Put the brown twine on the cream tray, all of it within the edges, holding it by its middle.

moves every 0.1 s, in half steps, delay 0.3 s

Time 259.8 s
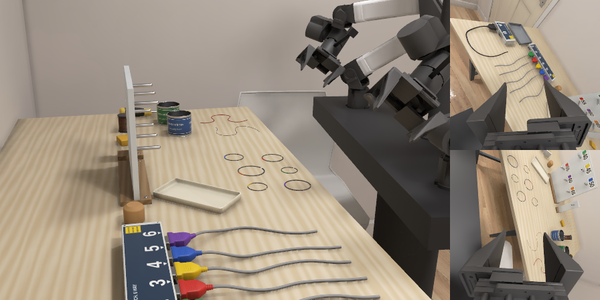C519 R560573619450563441417445512075 L569556461433550445428439533075

hold
L495502504502502499500
L489508514505502498500
L471516533515506495500
L453524556525510493500
L438528578533512490500
L430532599536514488500
L430534612536512488500
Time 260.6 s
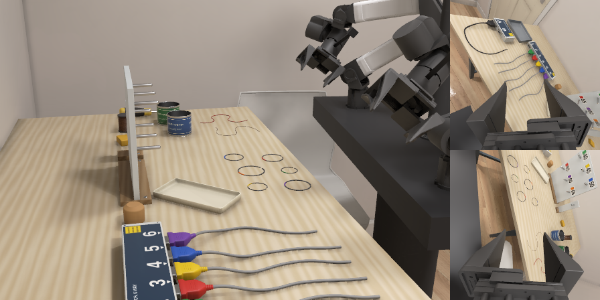C519 R560573619450563441417445512075 L566558464433554449427439531075

L434536621536510488500
L435536630536506488500
L438536635537504486500
L444538639537504484500
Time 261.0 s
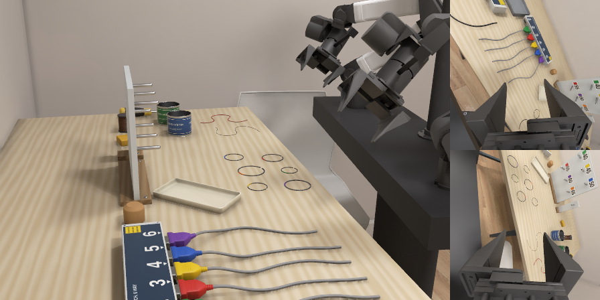C519 R560573619450563441417445512075 L555563481433567467426437523075

L451536636537502486500
L455536636537500484500
L458536637537498484500
L460536636535496485500
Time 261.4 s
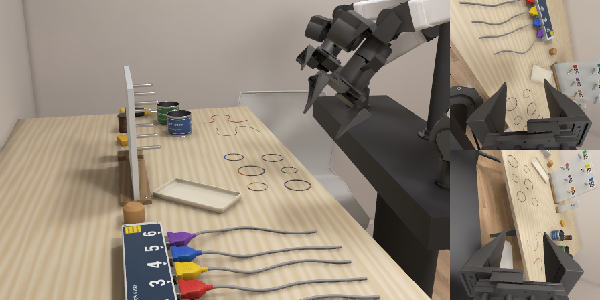C519 R560573619450563441417445512075 L545569501438576483422439513075

L461536633534496483500
L461538633534496483500
L459536634534496483460
L459538634535496485460
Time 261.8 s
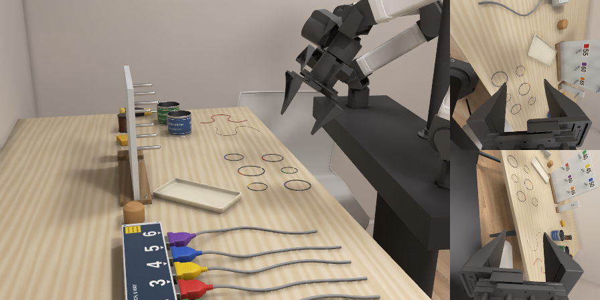C519 R560573619450563441417445512075 L537576527446584501416446497075

L460538636535496485460
L463538637535496485480
L463536637532496484500
L463536637533496485500
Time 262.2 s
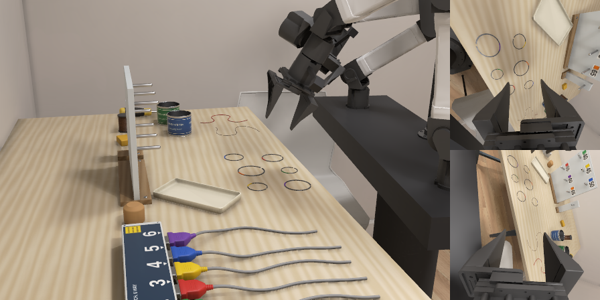C519 R560573619450563441417445512075 L529582549454587518412456485040

L462536640533496485500
L462536642533496485500
L462534642534496487500
L462536642534496487500
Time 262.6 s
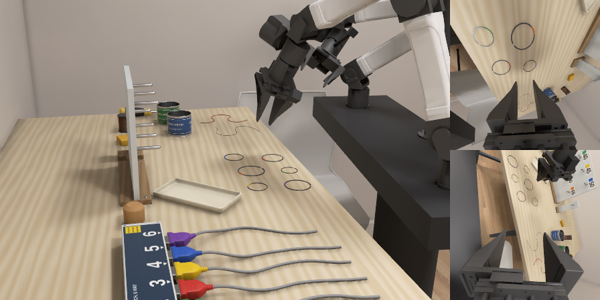C519 R560573619450563441417445512075 L523587573460585534409468475031

L463538639535496489500
L465538634535496489500
L470538625535496489500
L478534604529498491500
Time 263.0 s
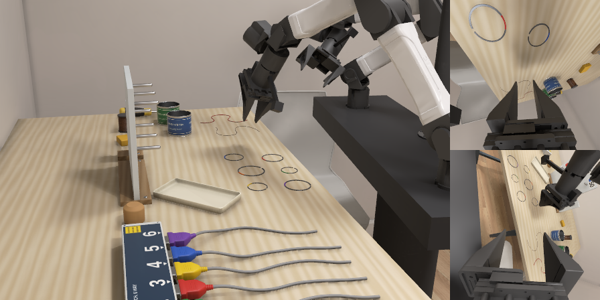C519 R560573619450563441417445512075 L516593597465579550408480467031

L487528578521498493500
L494518546513500494500
L498510525
hold
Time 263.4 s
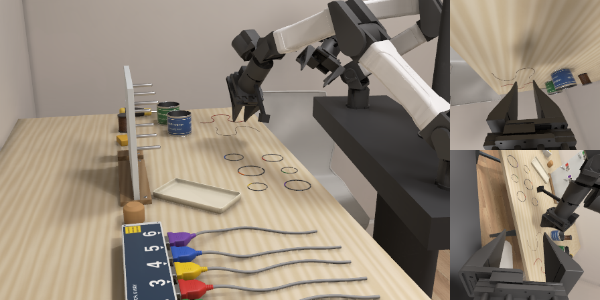C519 R560573619450563441417445512075 L510598616468570564408491462031

hold
L502504505502500499487
L502510514
L502520525503502497500
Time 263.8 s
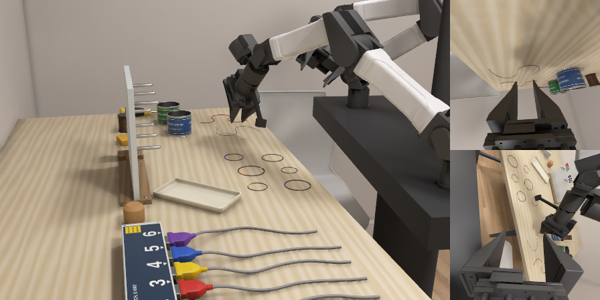C519 R560573619450563441417445512075 L510600620469568566408494462031

L501530546504502494500
L499536557506502493500
L499542553
L503548536501500493500
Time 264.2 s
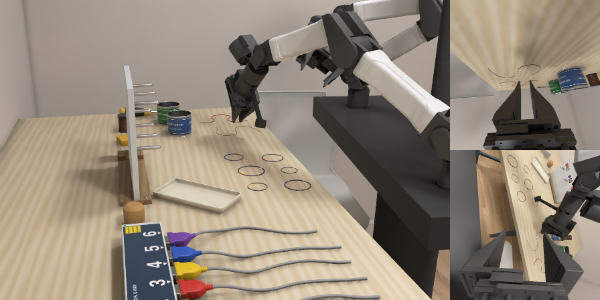C519 R560573619450563441417445512075 L510601623469567567408495462018

L505544517
L507536506
L508530499
L506526499
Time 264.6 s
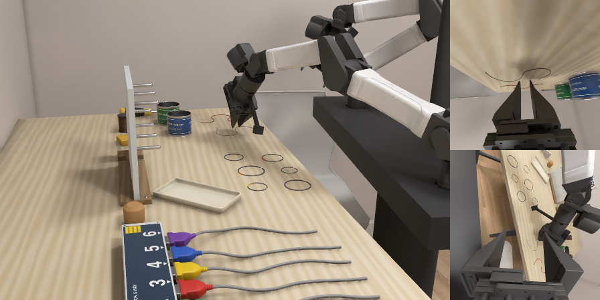C519 R560573619449563441417445512075 L509606632470565570407499462018

L503518503
L504520505
L505524502499502498500
hold
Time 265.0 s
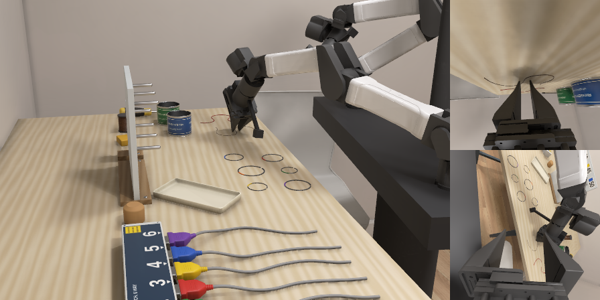C519 R560573619450563441417445512075 L509609631471566569407499462018

hold
L509520500499502498491
hold
L505522498497500497500
L505522498497500497500
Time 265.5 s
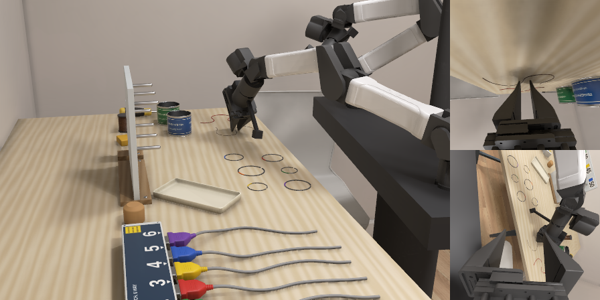C519 R560573619450563441417445512075 L509609632471566570407499462018

hold
L505520498
hold
L507522497497500497503
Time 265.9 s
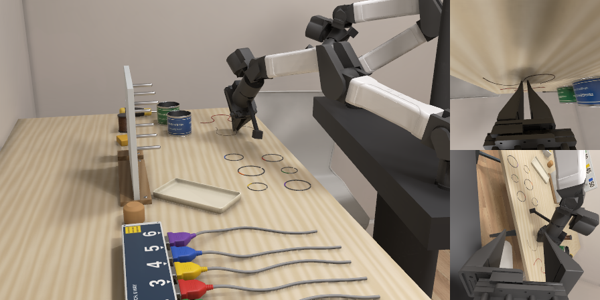C519 R560573619450563441417445512075 L509609632471565570407499463008

L507522497497500497503
L507522497497500497494
hold
hold
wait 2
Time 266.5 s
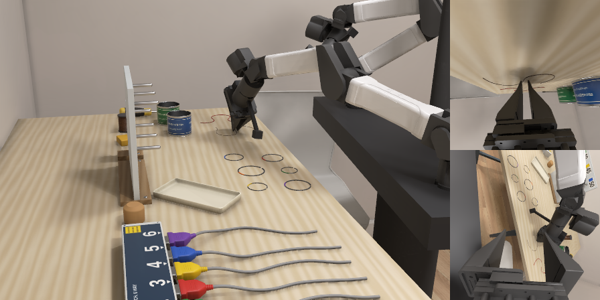C519 R560573619450563441417445512075 L509609632471565570407499462011

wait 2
L506510495
L508496492
L510466487497498497500
L507432482497496497500
L503394472499490498500
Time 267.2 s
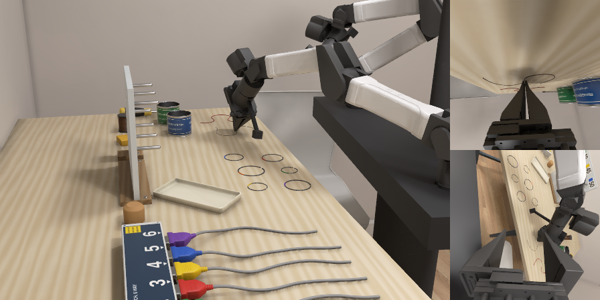C519 R560573619450563441417445512075 L508609632471565570407499462001

L497374464500482500500
L489372457503476501500
L484388455501472502500
L487420460500476500500
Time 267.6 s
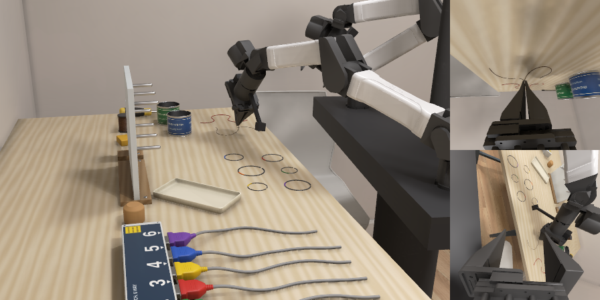C519 R560573619450563441417445512075 L510601629471568568408500460001

L493452470497482499500
L499476483
hold
L496486495
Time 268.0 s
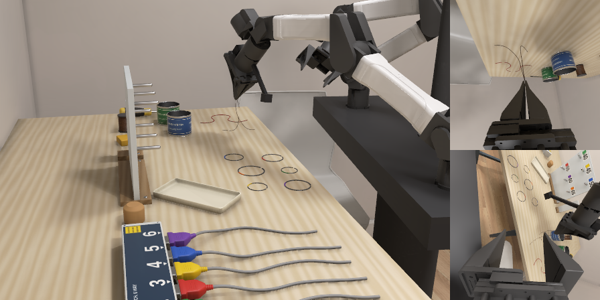C519 R560573619450563441417445512075 L508582622461567564415500448001

hold
hold
hold
hold
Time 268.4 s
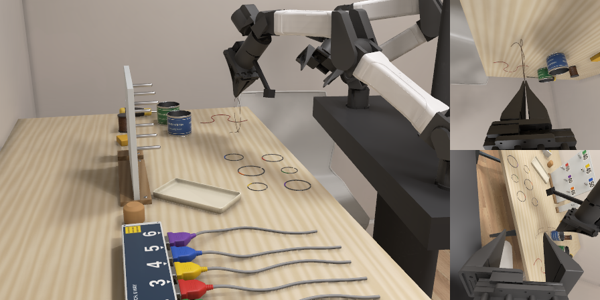C519 R560573619450563441417445512075 L508581620460568561417500445001

hold
L497486497503498501500
hold
hold
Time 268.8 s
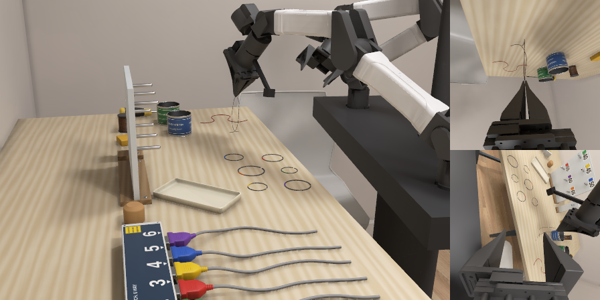C519 R560573619450563441417445512075 L508580620459568561417500445001

L497492499
hold
hold
hold
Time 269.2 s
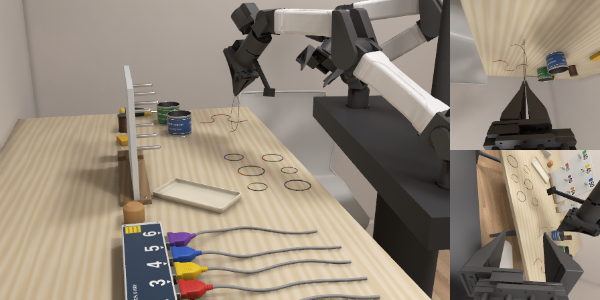C519 R560573619450563441417445512075 L508580620459568561417500445001

hold
hold
hold
hold
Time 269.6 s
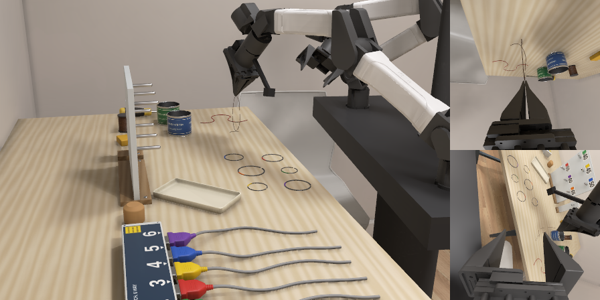C519 R560573619450563441417445512075 L508580620459568561417500445001

hold
hold
hold
hold
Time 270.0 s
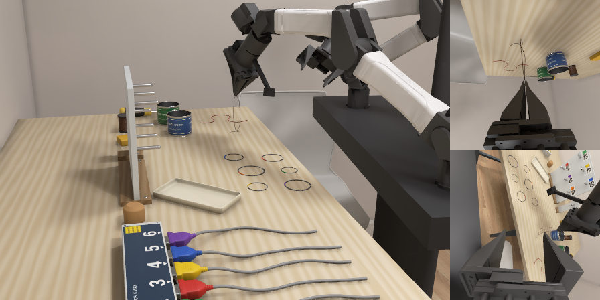C519 R560573619450563441417445512075 L508580620459568561417500445001

hold
hold
hold
hold
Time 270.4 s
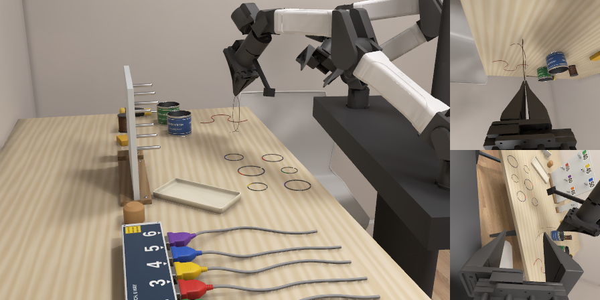C519 R560573619450563441417445512075 L508580620459568561417500445001

hold
hold
hold
L496486491503496501500
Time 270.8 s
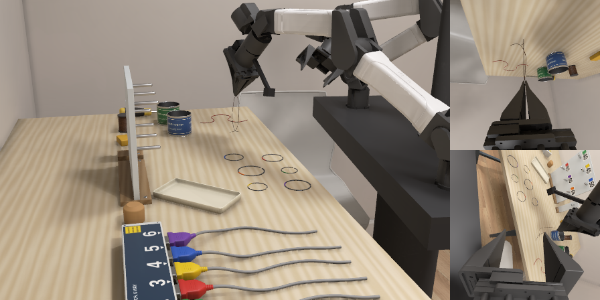C519 R560573619450563441417445512075 L508580620459568561417500445001

L496478480503492501500
L498468461501486502500
L496458443501480502500
L496446418501472502500
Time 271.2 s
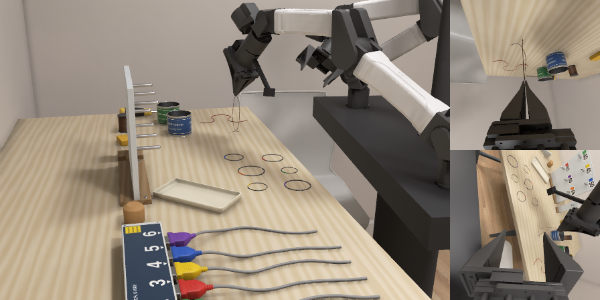C519 R560573619450563441417445512075 L507580620459568561417500444001

L496440397503466501500
L494442378502462504500
L493450367502460504500
L493464361501460502500
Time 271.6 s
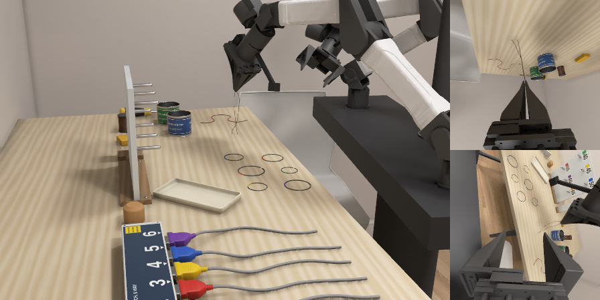C519 R560573619450563441417445512075 L507573609451568555425500434001

L495474360502460499500
L493484361500462500500
L492490364501462502500
L491494362501464502500
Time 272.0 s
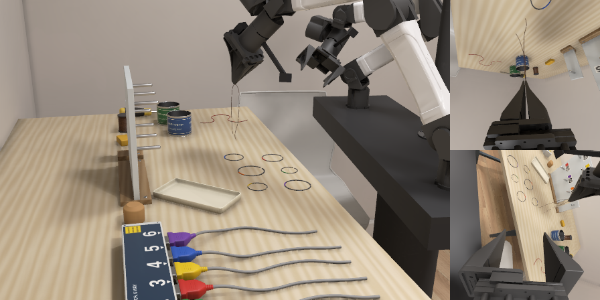C519 R560573619450563441417445512075 L506565589440567544440499420001

L492496359501464502500
L491496357501464502500
L491498357501464502500
L495498356503464501500
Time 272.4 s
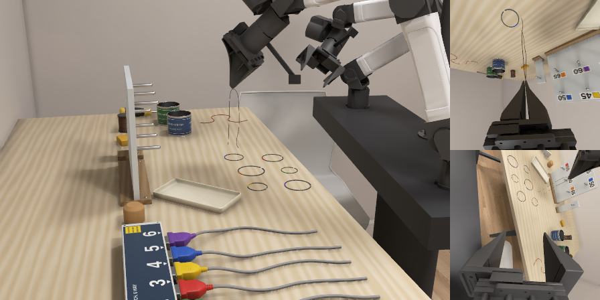C519 R560573619450563441417445512075 L504564562431567528462499408001

L498498354503464501500
L499498356501464502500
L498498363501466502500
L495498382501470502500
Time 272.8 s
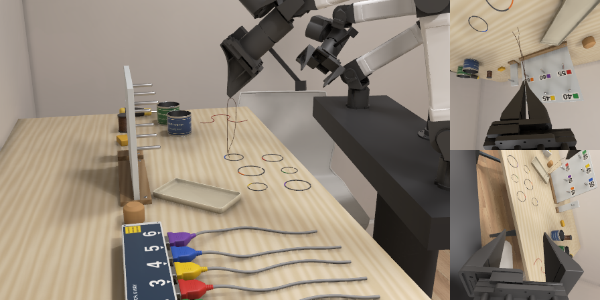C519 R560573619450563441417445512075 L503564541427567515479499402001

L495498401501474502500
L495498430501480502500
L498498451
L499496472501492502500
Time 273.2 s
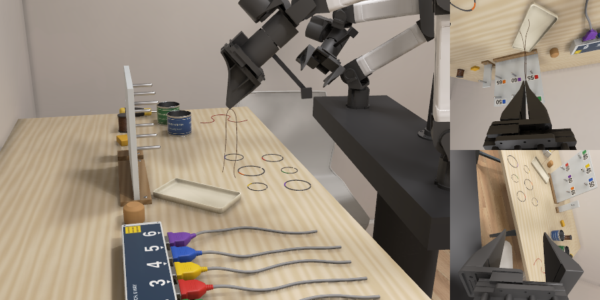C519 R560573619450563441417445512075 L502564515425566499501499400001

hold
hold
hold
hold
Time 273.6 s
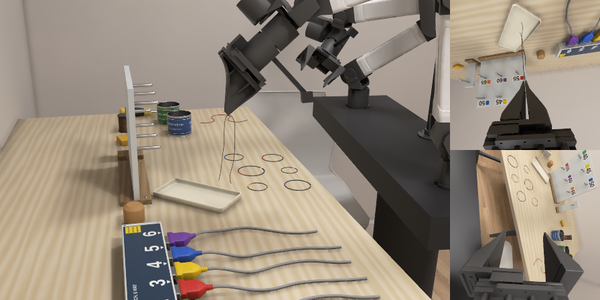C519 R560573619450563441417445512075 L502564508425566494508499400001

L500496496
hold
hold
hold
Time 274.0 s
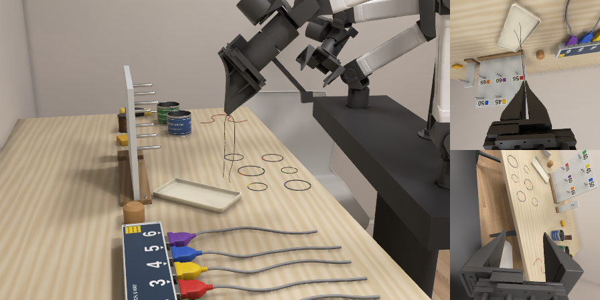C519 R560573619450563441417445512075 L502564507425566494508500400001

hold
hold
hold
hold
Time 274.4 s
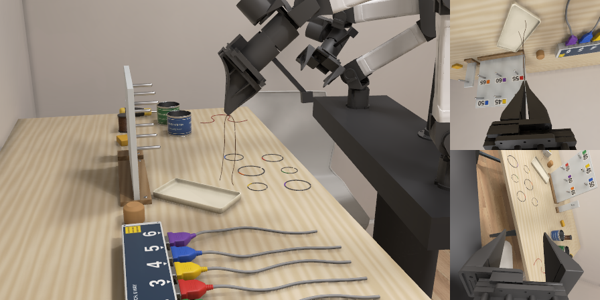C519 R560573619450563441417445512075 L502564507425566494508500400001

hold
hold
hold
hold
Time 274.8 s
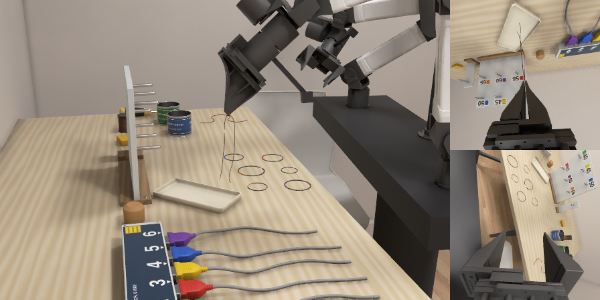C519 R560573619450563441417445512075 L502564507425566494508500400001

hold
hold
hold
hold
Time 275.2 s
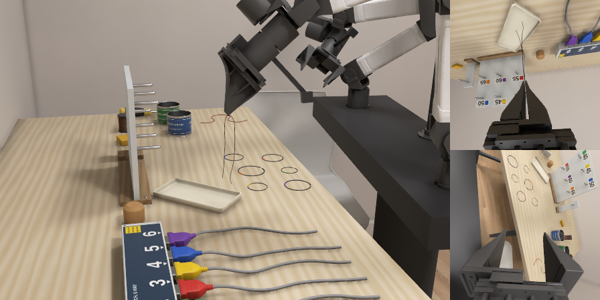C519 R560573619450563441417445512075 L502564507425566494508500400001

hold
hold
hold
hold
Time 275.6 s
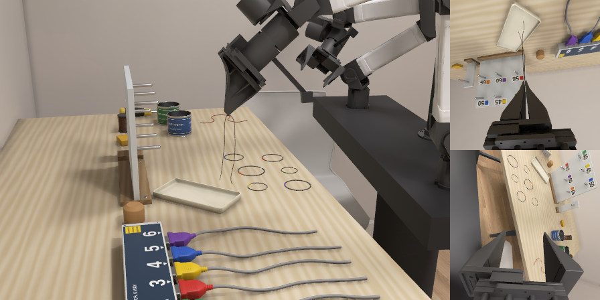C519 R560573619450563441417445512075 L502564507425566494508500400001

hold
hold
hold
hold
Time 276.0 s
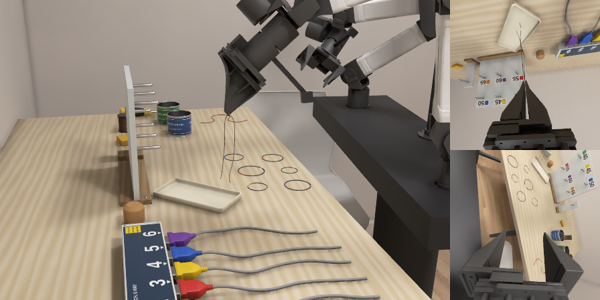C519 R560573619450563441417445512075 L502564507425566494508500400001

hold
hold
hold
hold
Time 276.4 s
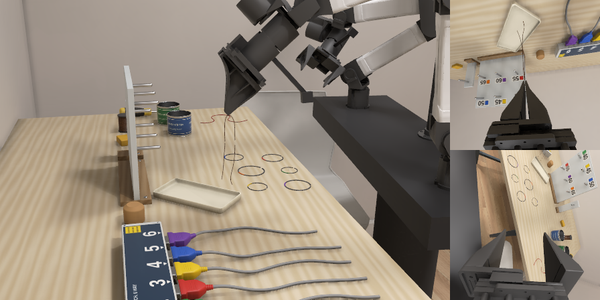C519 R560573619450563441417445512075 L502564507425566494508500400001

hold
hold
hold
hold
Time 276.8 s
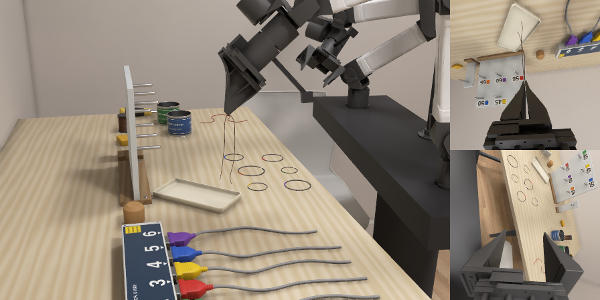C519 R560573619450563441417445512075 L502564507425566494508500400001

hold
hold
hold
hold
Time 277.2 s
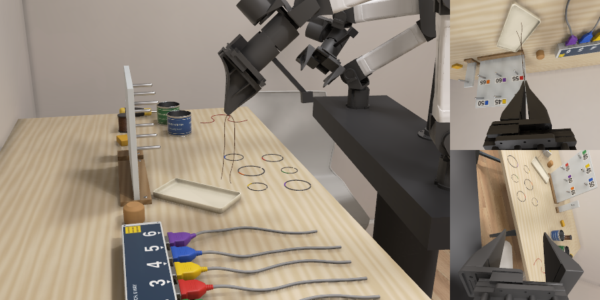C519 R560573619450563441417445512075 L502564507425566494508500400001

hold
hold
hold
hold
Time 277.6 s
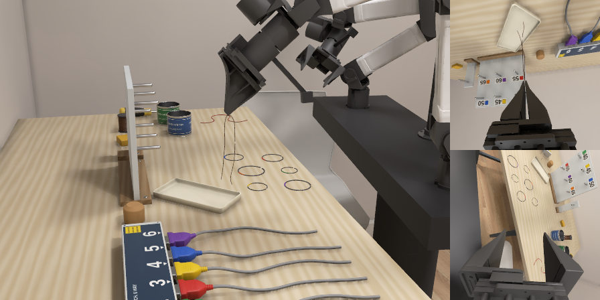C519 R560573619450563441417445512075 L502564507425566494508500400001

hold
hold
hold
hold
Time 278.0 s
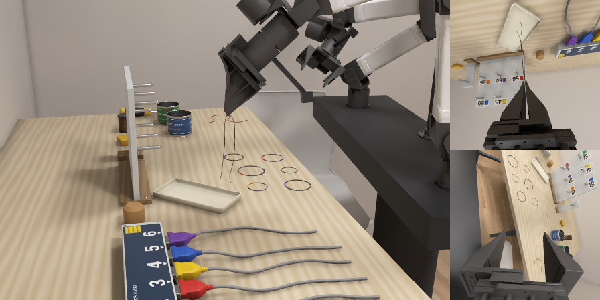C519 R560573619450563441417445512075 L502564507425566494508500400001

hold
hold
hold
L500498496
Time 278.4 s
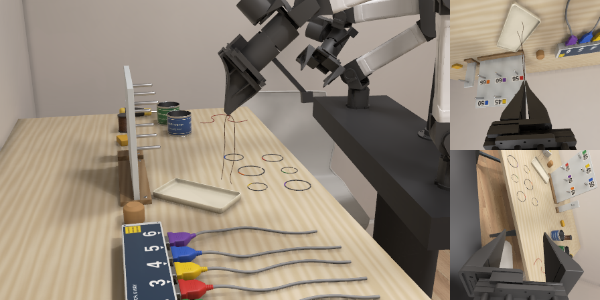C519 R560573619450563441417445512075 L502564507425566494508500400001

L498504495
L494516496
L488534499
L484556498
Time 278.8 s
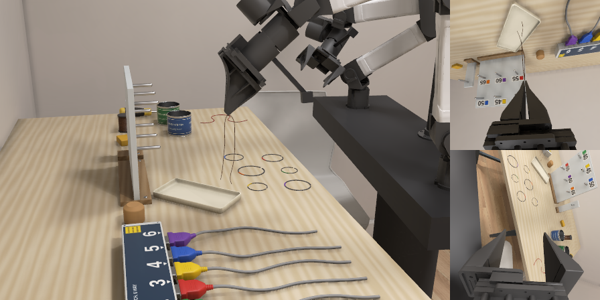C519 R560573619450563441417445512075 L502564507425566494508500400001

L476576504500498500500
L468582512498498501500
L456578520499498503500
L449572529500500504500
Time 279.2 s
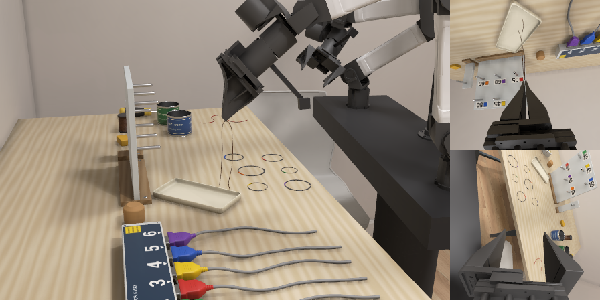C519 R560573619450563441417445512075 L499570507424565494508500400001

L448568536500500504500
L447566539
L443562539500500504500
L441562539500500504500
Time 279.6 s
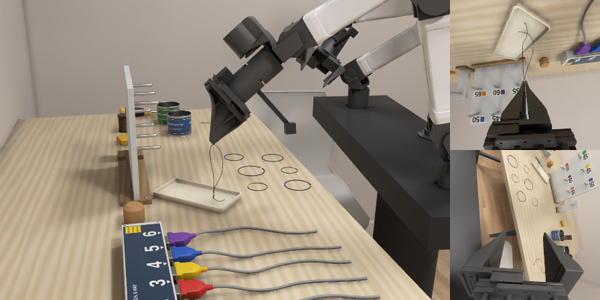C519 R560573619450563441417445512075 L493581510423564493509500400001

L440562538500500504500
L443564534
L456568524499500503500
L473568514
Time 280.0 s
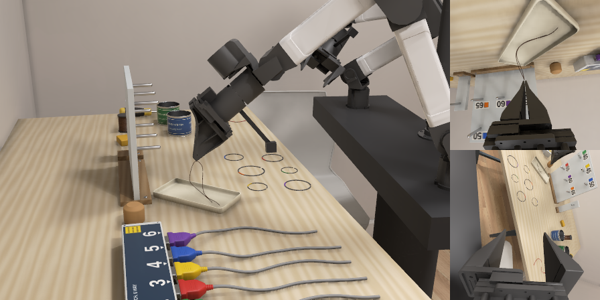C519 R560573619450563441417445512075 L484592516422562493509500400001

L491556504
L498538501
hold
hold
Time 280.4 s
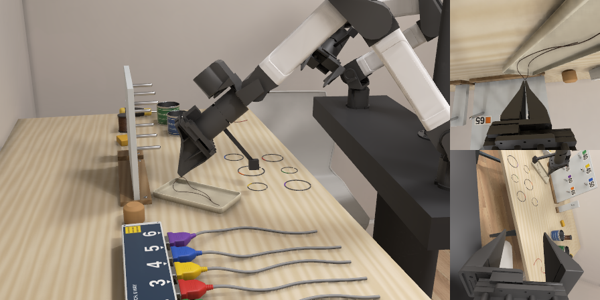C519 R560573619450563441417445512075 L476605520421561492509499400001

L502510499
hold
hold
hold
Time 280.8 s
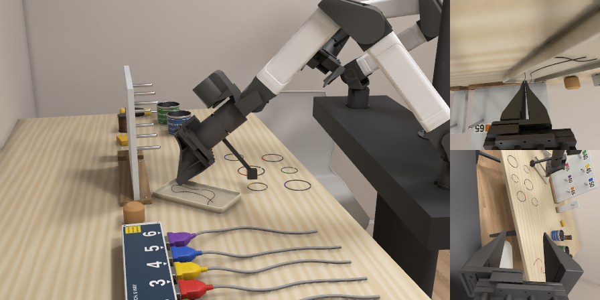C519 R560573619450563441417445512075 L476607520421560493509500400001

L504508500
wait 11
L503506501500500500517
hold
hold
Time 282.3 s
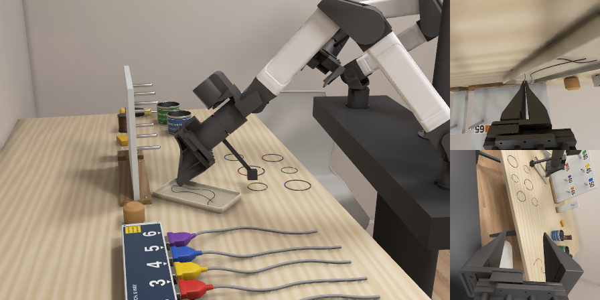C519 R560573619450563441417445512075 L476607521421560493509500400001

L502506499
L503502501
L508492503
L515476500499500498500
L534450502500500496500
L555430506501500493500
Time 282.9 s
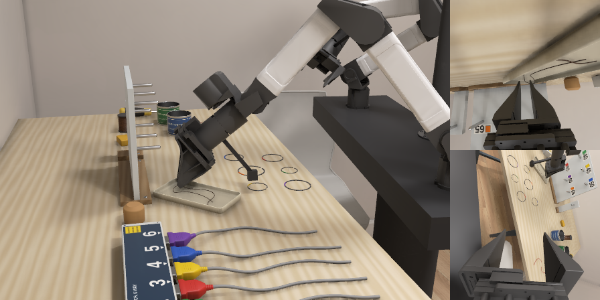C519 R560573619450563441417445512075 L476607521420560493509500400018

L582428512502498490500
L603440515502498486500
L618452515502500484500
L625458515501500482500
